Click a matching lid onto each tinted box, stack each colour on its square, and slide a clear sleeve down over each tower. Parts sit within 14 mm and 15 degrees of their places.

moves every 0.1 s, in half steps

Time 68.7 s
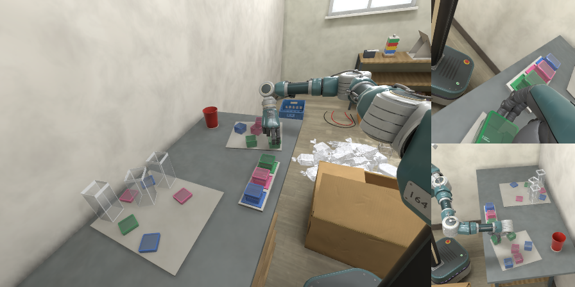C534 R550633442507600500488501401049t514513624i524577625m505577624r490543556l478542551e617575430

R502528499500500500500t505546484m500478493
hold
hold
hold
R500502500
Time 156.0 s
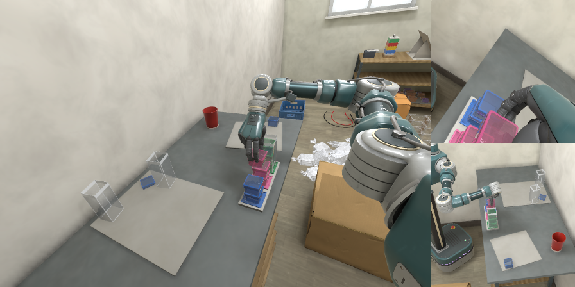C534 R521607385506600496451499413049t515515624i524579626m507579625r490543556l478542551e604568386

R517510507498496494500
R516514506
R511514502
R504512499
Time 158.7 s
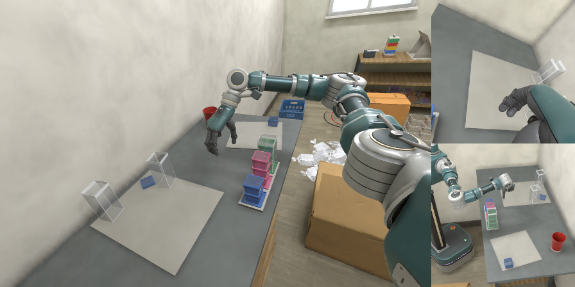C534 R489600390506600494417501444069t515505624i524589626m507589625r490540566l479540559e585564395

R373496515504552502500
R373498515502552503500
R373500512502552503500
R373502512504552502500
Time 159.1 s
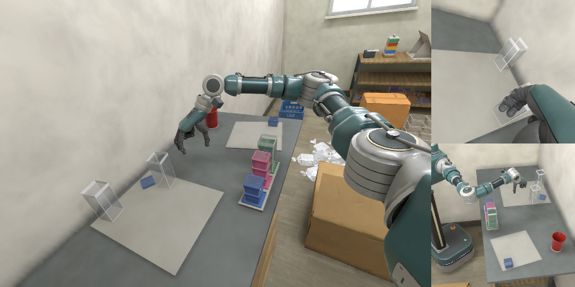C534 R463600393503600494403501477069t515505624i524589626m507589625r490540566l479539560e566561398

R373504512504550502500
R376506512504550502500
R382508513503548500500
R400508512503542500500
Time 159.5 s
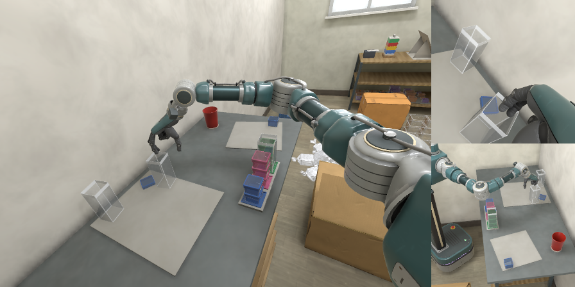C534 R437601396501600495401501511069t515505624i524589626m507589625r490540566l479539560e544563397

R427510508503532500500
R459508505504520502500
R484502502
R500498500503502500500
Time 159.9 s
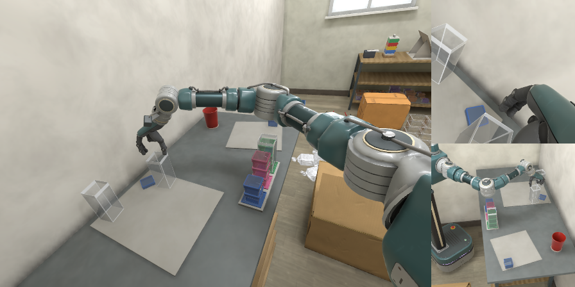C534 R426603397500600497404501527069t515505624i524589626m507589625r490540566l479539560e533564394

hold
hold
R502512499t500497500i500504500m499503500
R503526500
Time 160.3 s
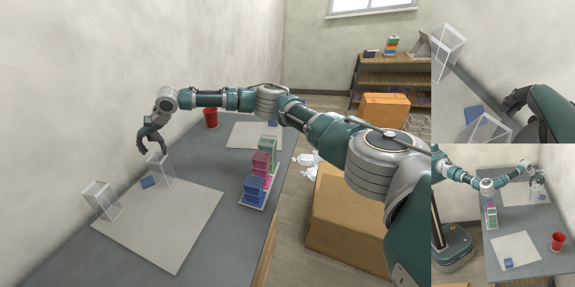C534 R426603397500600497404500527070t515504624i524589626m507589625r490540566l479539560e533564394

R504536502i500503500
R504536499m500501500
R503530498
R503520498
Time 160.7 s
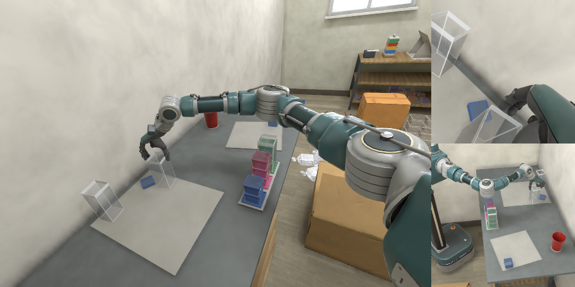C534 R427611397500600497404501527075t514502624i524592626m506592625r490540566l479539560e534565394

R503510498
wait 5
R503496498
hold
hold
